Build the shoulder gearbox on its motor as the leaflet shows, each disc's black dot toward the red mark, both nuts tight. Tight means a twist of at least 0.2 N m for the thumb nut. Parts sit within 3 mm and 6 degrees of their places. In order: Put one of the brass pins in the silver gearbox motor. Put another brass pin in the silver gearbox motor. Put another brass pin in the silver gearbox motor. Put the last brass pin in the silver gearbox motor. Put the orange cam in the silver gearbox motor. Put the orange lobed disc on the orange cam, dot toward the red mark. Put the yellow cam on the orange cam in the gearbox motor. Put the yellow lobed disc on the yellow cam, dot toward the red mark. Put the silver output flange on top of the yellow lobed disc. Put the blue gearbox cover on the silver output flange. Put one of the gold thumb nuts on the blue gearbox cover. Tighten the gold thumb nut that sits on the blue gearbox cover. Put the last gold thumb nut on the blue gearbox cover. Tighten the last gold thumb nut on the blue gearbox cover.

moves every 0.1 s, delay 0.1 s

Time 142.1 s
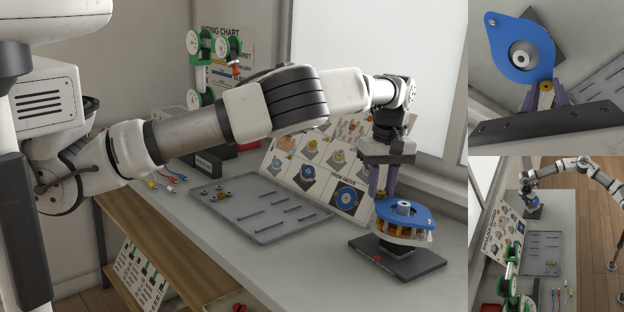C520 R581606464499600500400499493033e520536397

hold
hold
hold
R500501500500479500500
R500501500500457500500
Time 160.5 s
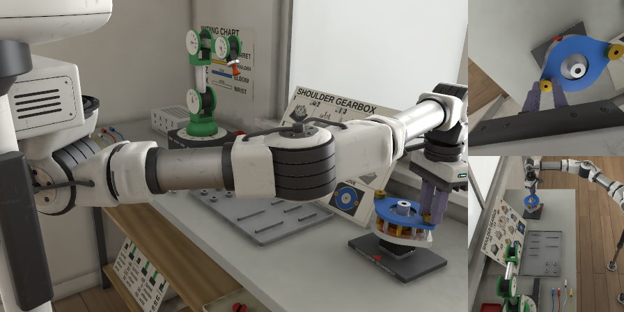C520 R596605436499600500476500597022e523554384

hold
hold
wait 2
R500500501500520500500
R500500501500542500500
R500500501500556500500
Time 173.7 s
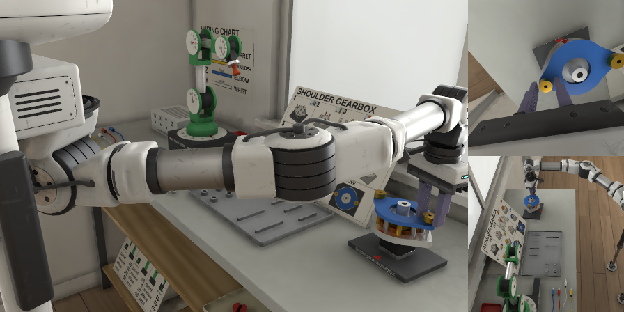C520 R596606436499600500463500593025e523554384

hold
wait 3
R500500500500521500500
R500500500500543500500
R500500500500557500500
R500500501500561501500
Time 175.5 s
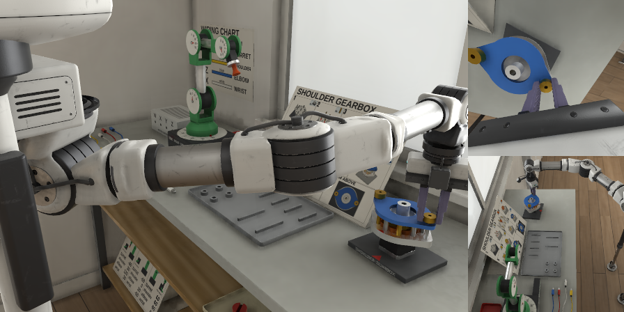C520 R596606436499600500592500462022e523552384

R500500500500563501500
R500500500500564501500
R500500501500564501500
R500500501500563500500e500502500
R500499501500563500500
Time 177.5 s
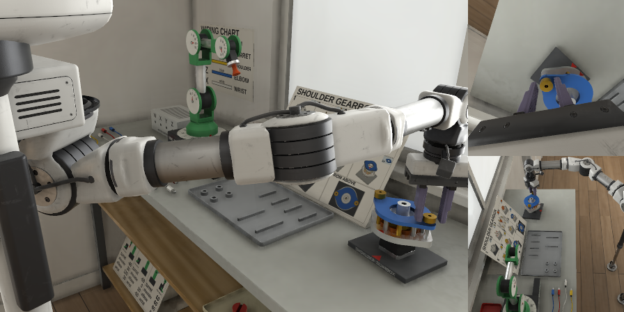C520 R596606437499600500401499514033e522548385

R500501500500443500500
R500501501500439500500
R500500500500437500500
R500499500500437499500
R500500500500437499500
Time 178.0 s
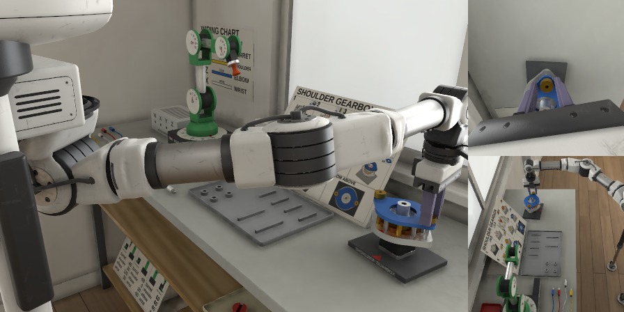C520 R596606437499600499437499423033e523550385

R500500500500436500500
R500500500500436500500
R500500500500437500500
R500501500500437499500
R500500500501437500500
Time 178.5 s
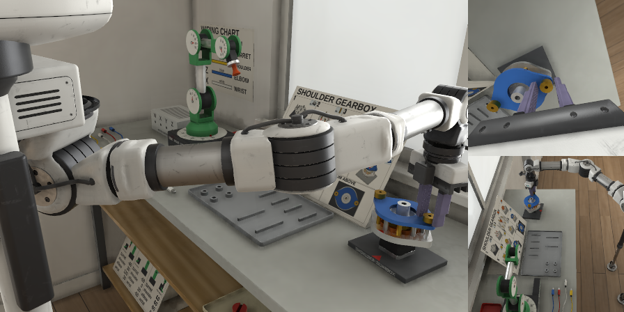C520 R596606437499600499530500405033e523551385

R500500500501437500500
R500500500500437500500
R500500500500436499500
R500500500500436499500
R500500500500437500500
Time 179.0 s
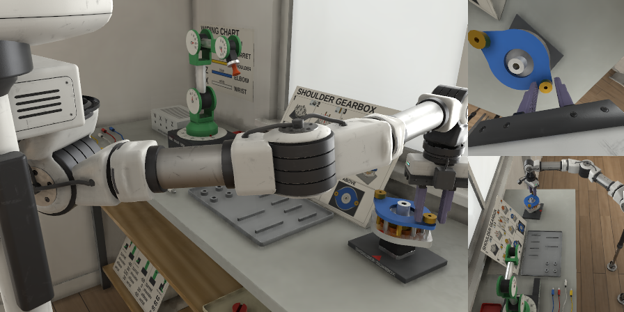C520 R596606437500600500600500495033e523553384

R500500500500437500500
R500500500500437500500
R500501499500437500500
R500501500500437500500
R500500500500437500500
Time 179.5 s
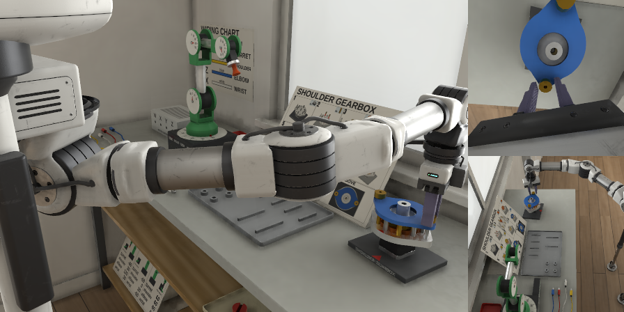C520 R596606436499600500551501586033e523554384

R500500500500440499500
R500500500501446499500
R500500500500463500500
R500499500500480500478
R500500500500492500500
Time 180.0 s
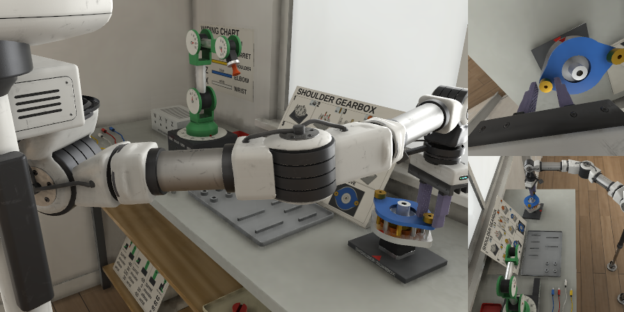C520 R596606436499600500467500595033e523554384

R500500500500496500500
hold
hold
hold
hold
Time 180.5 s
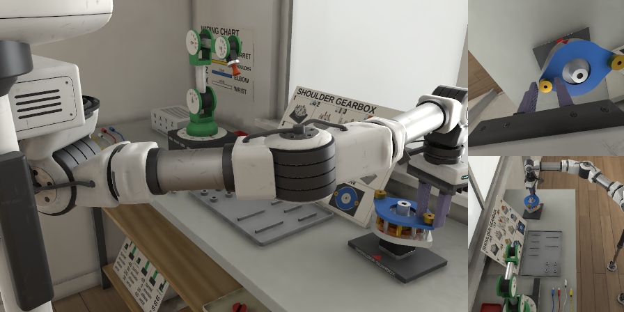C520 R596606437499600500462500593033e523554384

hold
hold
hold
R500500500500522500500
R500500500500543500500
R500500500500557500500
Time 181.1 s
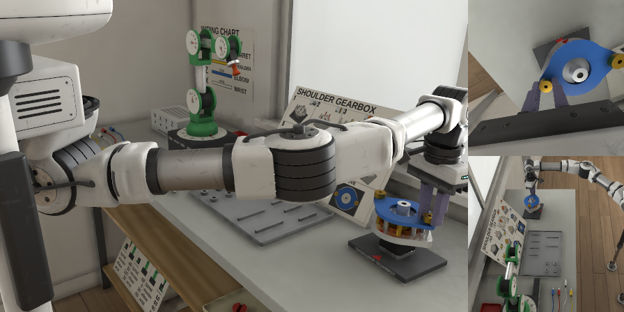C520 R596606436499600500471500596024e523554384

R500500501500561501500
R500500501500563501500
R500500501500563500500
R500500501500563500500
R500500501500563500500
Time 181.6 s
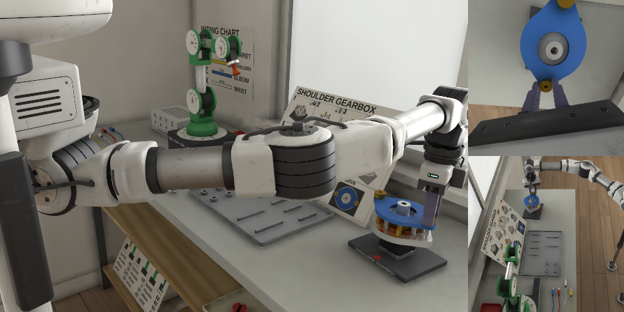C520 R596606436499600500568501573024e523553384

R500500501500563500500
R500500501500563500500
R500500502500564500500
R501500502500564500500
R501500502500563500500
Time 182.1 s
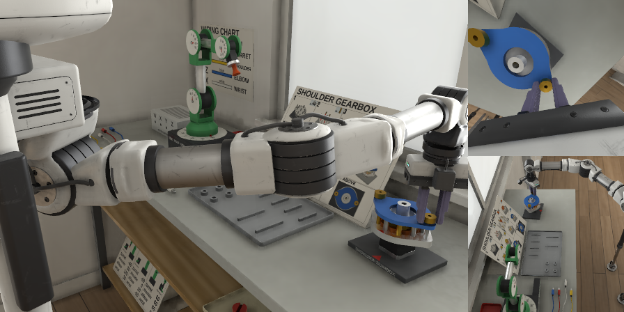C520 R596606436500600500596500472024e523552384

R501500501501563500500
R501500501501563500500
R501500501500563500500
R502500501500564500500
R502500501500564500500
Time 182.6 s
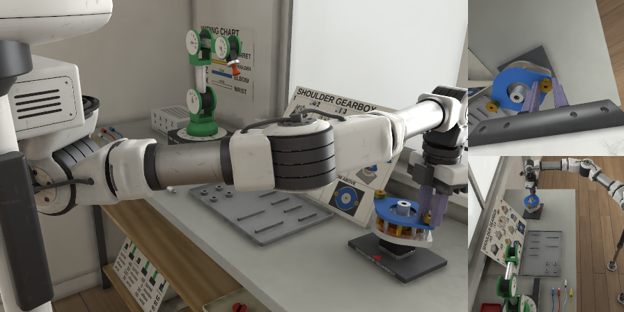C520 R596606436499600500530500405024e523551384

R502500501500563500500
R502500501500563500500e500500501
R502500500500563500500
R501500500500563500500
R501500500500560500500
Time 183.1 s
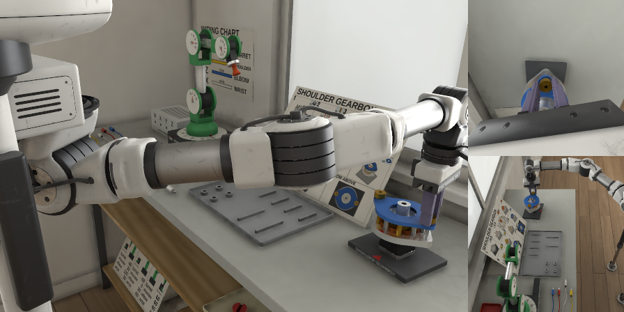C520 R596606436499600500421499438024e522550385

R501499500500555500500
R501499500500538500500
R501499500500520500514
R501499500500507500509
R501499500500503500500
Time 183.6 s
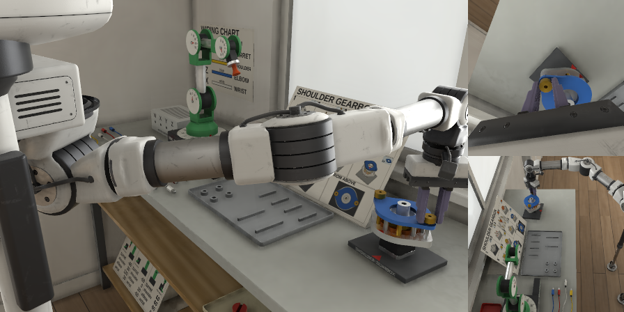C520 R596607437499600500400499509024e522548384

hold
hold
hold
hold
hold
R500501500500479500500
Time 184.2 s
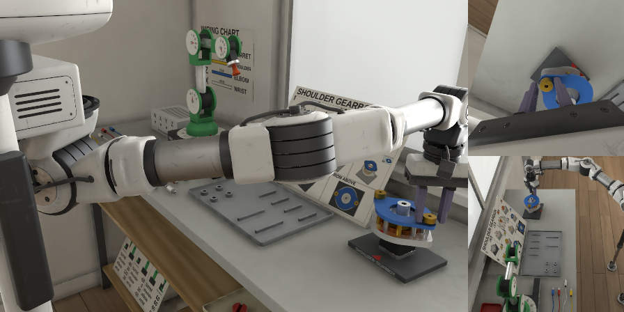C520 R596606437499600500401499513033e522548385

R500501500500457500500
R500500500500443500500
R500500500500439500500
R500500500500437499500
R500500500500437499500
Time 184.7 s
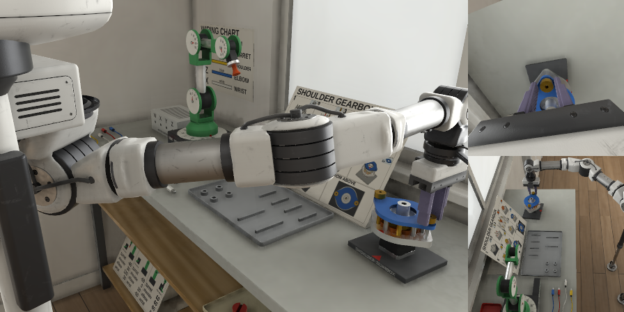C520 R596606437499600500422499438033e523549385

R500500500500437499500
R500500500500437500500
R500500500500436500500
R500500500500436499500
R500501500500437499500
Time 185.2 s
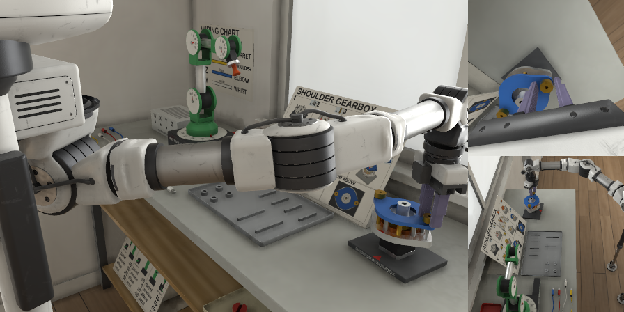C520 R596606437499600500520500402033e523551385

R500500500500437500500
R500500500500437500500
R500500500500437499500
R500500499500437499500
R500500500500436500500
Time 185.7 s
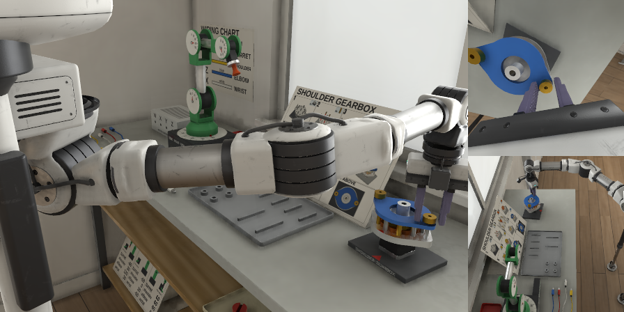C520 R596606437500600500596500473033e523552384

R500500500500436500500
R500500501500437500500
R500500500500437500500
R500500500500437500500
R499501500500437500500
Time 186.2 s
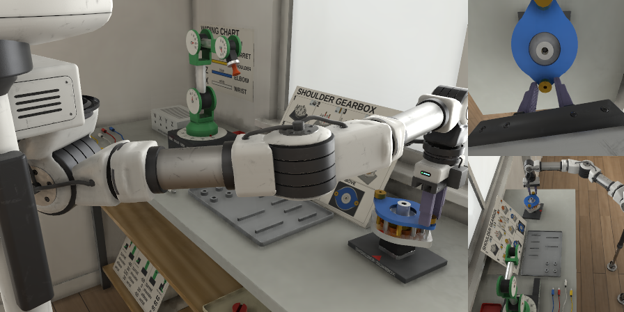C520 R596606437499600500568501574033e523553384

R499500500500437500500
R500500500500440500500
R501500500500446500500
R500500500500463500500
R500500500500480500478
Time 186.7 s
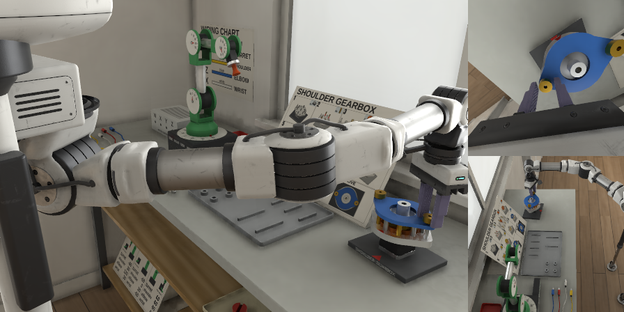C520 R596606437499600500474500596033e523554385

R500500500500492500500
R500500500500497500500
R500500500500499500500
hold
hold
hold
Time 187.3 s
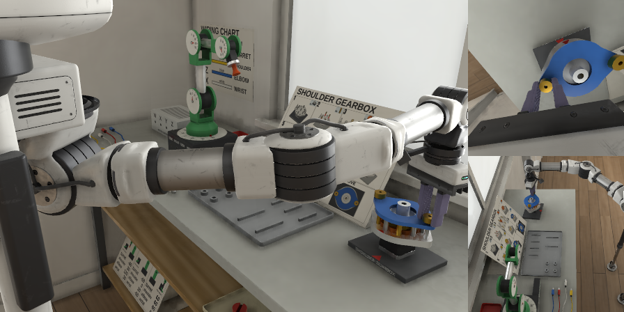C520 R596606436499600500462500593024e523554385

hold
R500500500500521500500
R500500500500542500500
R500500500500556500500
R500500501500560500500
R500500501500562500500
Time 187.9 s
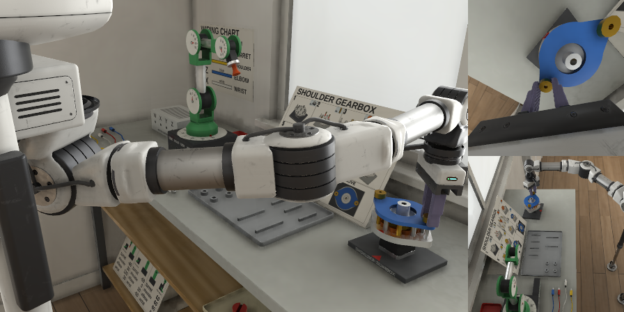C520 R596606436499600500519500598024e523554384

R500500501500562500500
R500500501500562500500
R500500501500563500500
R500500501500563500500
R500500501500562500500
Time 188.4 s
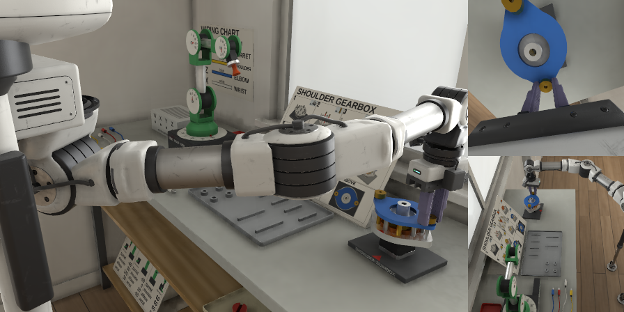C520 R596607436500600500596500529024e523553384

R500500501500562501500
R501500502500562501500
R501500501500563500500
R501500501500563500500
R500500500500562500500e500501499
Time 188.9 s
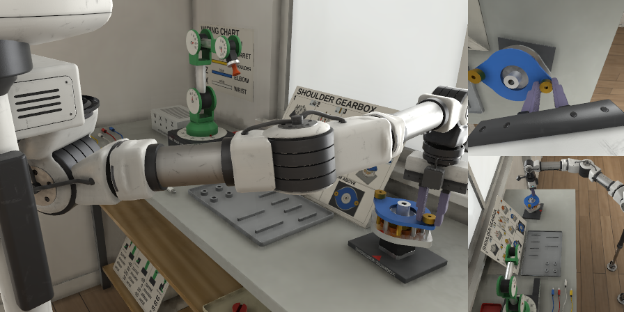C520 R596607437499600500571500429023e523552385

R500500500500562500500
R500500500500559500500
R500500500500556500500
R500500501500549500500
R500500501500543500500
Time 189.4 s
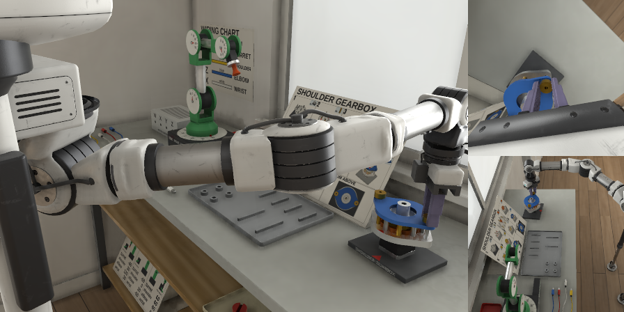C520 R596607436500600499485499401022e523551384

R500500501500536500500
R500500501500531500500
R500499501500528500500
R500499501501527501500
R500499501501527501500
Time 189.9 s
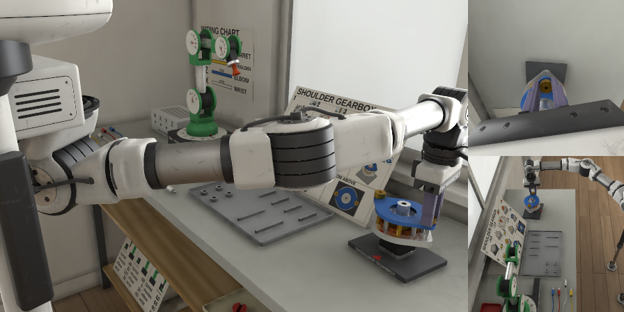C520 R596607436500600499430499429022e523550384

R500499502500527500500
R500499502500527500500
R500499502500527500500
R500499502500528500500
R501499502500528500500
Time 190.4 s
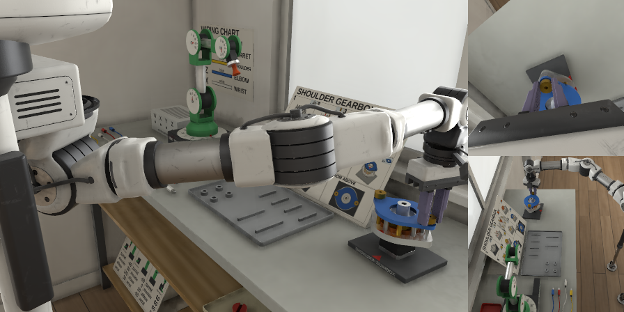C520 R596607436499600500404499473022e522549385

R501499502500528500500
R501499502501526500500
R501499502501518500500
R501499502500509500500
hold
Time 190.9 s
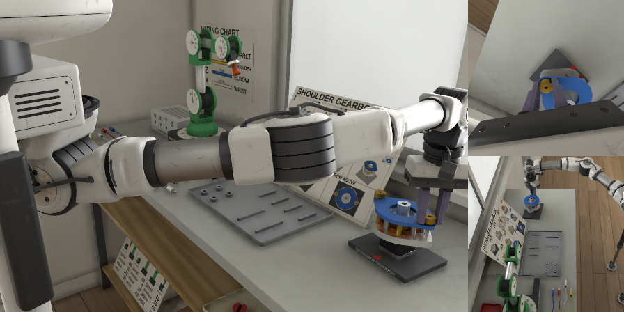C520 R596607436499600500401499512022e522549385

hold
R501499502501505499500
R501499501501509499500
R501499501501508500500
R501499501500504500500
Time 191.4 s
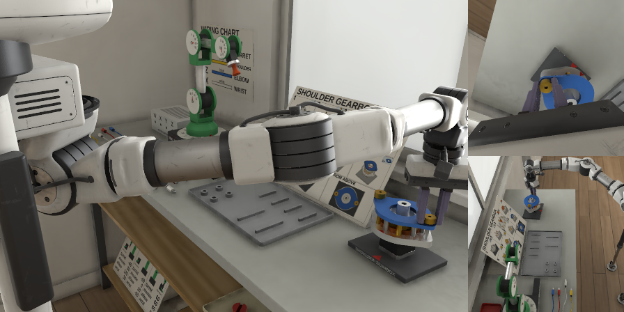C520 R596607436499600500402499518022e522548385

hold
hold
R500500500500500500500
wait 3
R500500500500500500515
R501499501500500500510
hold
R501498501500501499500
hold
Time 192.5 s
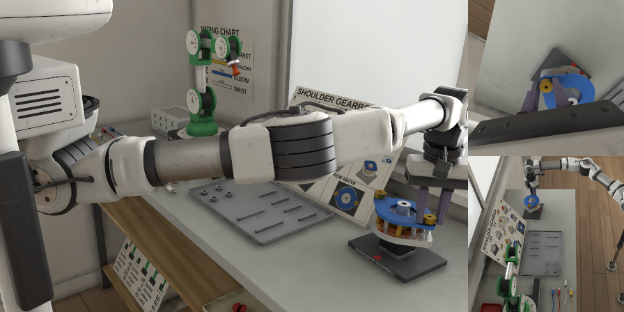C520 R596607436499600500402499521026e522548385

hold
hold
hold
R499493500
R498484500500500500540
R493472499500500500540
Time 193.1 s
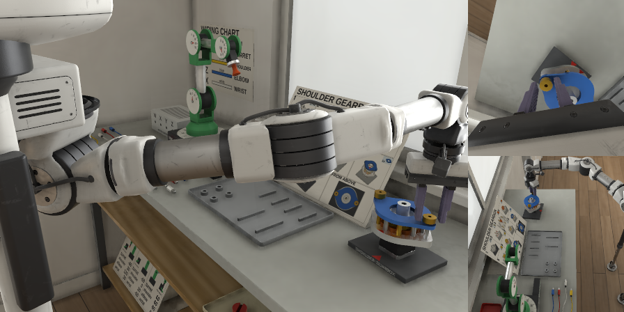C520 R596606436499600500402499522032e522548385

R486466497500500500540
R475463494500500500540
R466463493501500501528
R462466492
R463469492
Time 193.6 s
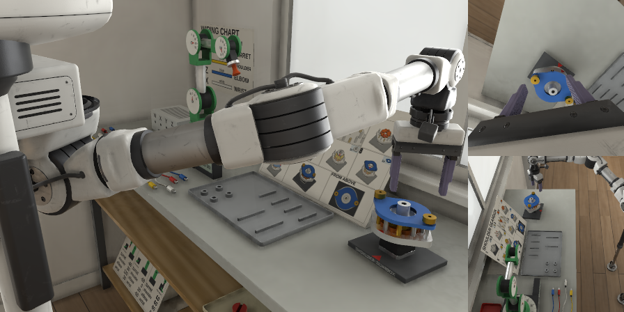C520 R585588434500600500402500522077e518538377

R471477494
R480485496
R490493498
hold
hold
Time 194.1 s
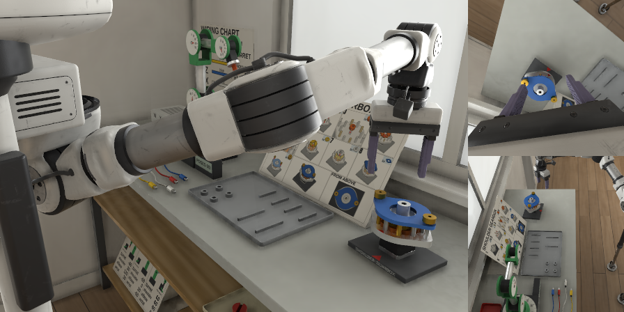C520 R574579432499600500402499522077e511530368

hold
hold
hold
hold
hold
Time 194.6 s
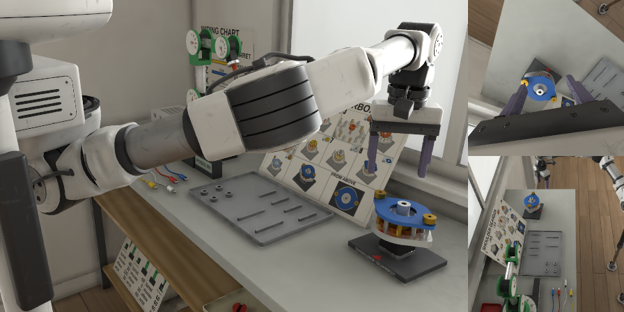C520 R574579432499600500402499522077e511530368

hold
hold
hold
hold
hold
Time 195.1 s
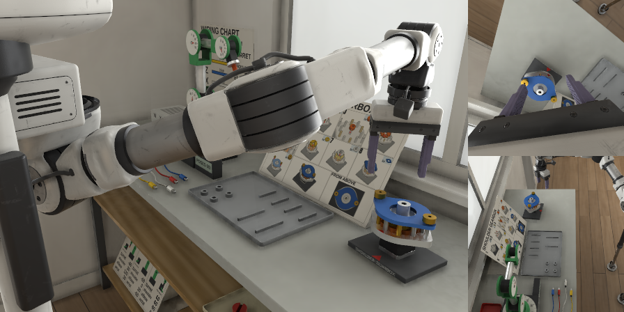C520 R574579432499600500402499522077e511530368

done
